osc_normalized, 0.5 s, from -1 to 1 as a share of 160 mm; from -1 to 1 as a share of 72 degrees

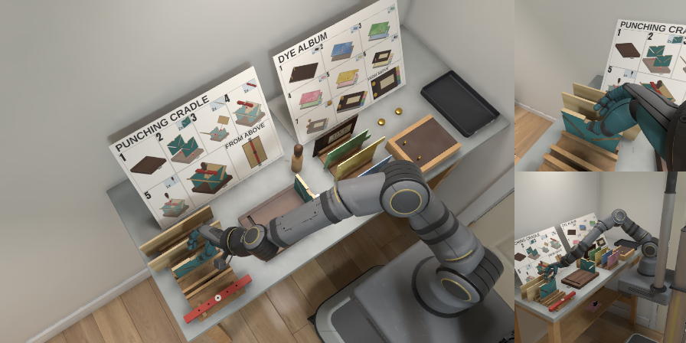R 458 459 111, 0 63 -78, 100 -1 0, 21, tips 12 23 105, 18 57 106, 3 57 105. Base. Camera 114 464 1155, 38 -22 -90, -55 -83 -3

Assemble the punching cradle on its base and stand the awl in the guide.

[-0.007, 0.060, -0.237, 0.000, 0.000, 0.000, 0.46, 0.000, 0.000, 0.000, 0.000, 0.000, 0.000, 0.000, 0.000, 0.000, 0.000, 0.000, 0.000]
